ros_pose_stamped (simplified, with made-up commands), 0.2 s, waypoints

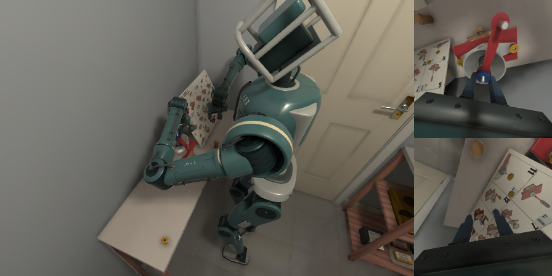R 333 -251 153, 24 -28 -93, 77 64 0, 46. L 439 -2 190, 22 -12 -97, 50 87 0, 27. Base. Camera 44 593 839, 26 -67 -69, -93 -37 0
right_pose: {position: {x: 0.3333, y: -0.2509, z: 0.1527}, orientation: {x: 0.415, y: 0.890, z: -0.079, w: 0.173}}
right_gripper: {position: 0.0463}
left_pose: {position: {x: 0.4388, y: -0.0019, z: 0.1905}, orientation: {x: 0.256, y: 0.958, z: -0.032, w: 0.126}}
left_gripper: {position: 0.0273}
base: {forward: 0.0000, left: 0.0000, turn_left: 0.000}

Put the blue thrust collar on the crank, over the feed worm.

right_pose: {position: {x: 0.3336, y: -0.2509, z: 0.1526}, orientation: {x: 0.415, y: 0.890, z: -0.079, w: 0.173}}
left_pose: {position: {x: 0.4386, y: -0.0019, z: 0.1886}, orientation: {x: 0.256, y: 0.958, z: -0.032, w: 0.125}}
left_gripper: {position: 0.0413}
base: {forward: 0.0001, left: 0.0000, turn_left: 0.000}
